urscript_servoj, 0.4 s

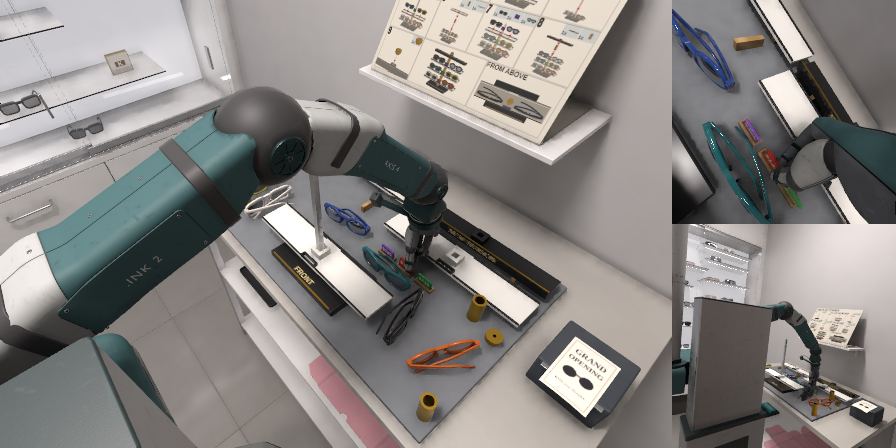R joints 91 65 69 36 -15, 57 -614 40, -15 43 -89, 20 -87 -45, 0, tips 16 40 125, 16 57 125, 6 43 68. Torso joints 719. Base. Camera -258 -165 712, 55 -43 -71, -65 -76 -3
servoj([1.5855, 1.1286, 1.1957, 0.6356, -0.2660])
rq_move(255)
set_thumb([0.016, 0.040, 0.125])
set_index([0.016, 0.057, 0.125])
set_middle([0.006, 0.043, 0.068])
set_torso([0.719])
set_base([0.000, 0.000, 0.0000])

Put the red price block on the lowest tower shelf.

servoj([1.5847, 0.9947, 1.3451, 0.5874, -0.2405])
set_thumb([0.015, 0.046, 0.123])
set_index([0.017, 0.050, 0.123])
set_middle([0.006, 0.045, 0.064])
set_base([0.000, 0.000, 0.0001])
